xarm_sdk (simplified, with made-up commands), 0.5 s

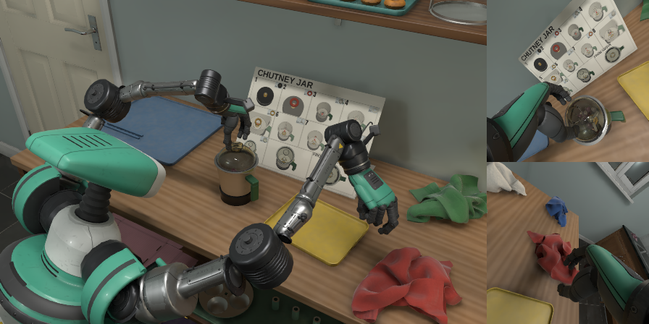R 642 -429 150, 0 0 -100, 4 -100 0, 39, tips 15 20 124, 24 74 125, 7 74 126, -10 40 66, -22 39 59. L 583 -11 191, -4 1 -100, -95 -30 3, 53, tips 15 -13 124, 24 -81 125, 6 -81 125, -10 -41 65, -22 -39 59. Base. Camera -91 -828 878, 53 62 -58, 76 -65 0
right.set_servo_cartesian([642.4, -429.1, 149.7, -179.9, -0.1, 2.2])
right.set_gripper_position(350)
right.move_thumb(14.8, 19.5, 124.4)
right.move_index(23.7, 74.3, 125.4)
right.move_middle(6.8, 73.8, 125.6)
right.move_ring(-10.0, 39.9, 66.1)
right.move_little(-21.6, 39.3, 59.3)
left.set_servo_cartesian([583.0, -11.0, 191.4, 178.0, 1.0, -72.5])
left.set_gripper_position(471)
left.move_thumb(15.2, -12.8, 124.0)
left.move_index(23.8, -80.7, 125.2)
left.move_middle(6.2, -81.2, 125.1)
left.move_ring(-9.8, -40.8, 65.0)
left.move_little(-21.6, -39.1, 59.2)
base.move(0.0, 0.0, 0.0)

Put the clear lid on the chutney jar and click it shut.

right.set_servo_cartesian([642.0, -429.4, 149.8, -179.9, -0.2, 2.2])
right.move_thumb(14.9, 19.6, 124.4)
right.move_index(23.6, 73.6, 125.3)
right.move_middle(6.7, 73.3, 125.5)
right.move_ring(-10.1, 39.9, 66.0)
left.set_servo_cartesian([565.8, 44.0, 233.3, 178.1, 1.0, -72.4])
left.set_gripper_position(571)
left.move_thumb(15.1, -6.0, 124.0)
left.move_index(23.9, -87.9, 125.2)
left.move_middle(6.2, -87.9, 125.0)
left.move_ring(-9.8, -39.9, 65.8)
left.move_little(-21.4, -39.2, 59.9)
base.move(0.0, -0.1, 0.0)
